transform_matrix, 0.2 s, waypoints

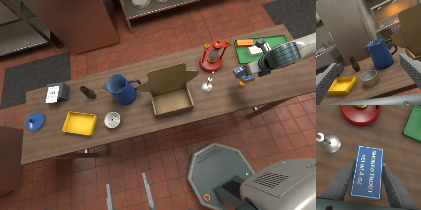R 522 -238 181, 29 -7 -96, -18 -98 2, 58. L 339 491 269, 98 -18 -7, -20 -94 -26, 128. Base. Camera 335 275 911, 33 -6 -94, -46 -88 -11
right matrix: 0.941 -0.183 0.286 0.522 -0.170 -0.983 -0.070 -0.238 0.294 0.017 -0.956 0.181; gripper: 0.058
left matrix: 0.019 -0.196 0.980 0.339 -0.273 -0.944 -0.183 0.491 0.962 -0.265 -0.071 0.269; gripper: 0.128
base: 0.000 0.000 0.000

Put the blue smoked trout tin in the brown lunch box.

right matrix: 0.934 -0.180 0.309 0.521 -0.166 -0.984 -0.071 -0.166 0.317 0.015 -0.948 0.187; gripper: 0.055
left matrix: 0.018 -0.196 0.980 0.339 -0.273 -0.944 -0.184 0.491 0.962 -0.264 -0.070 0.269
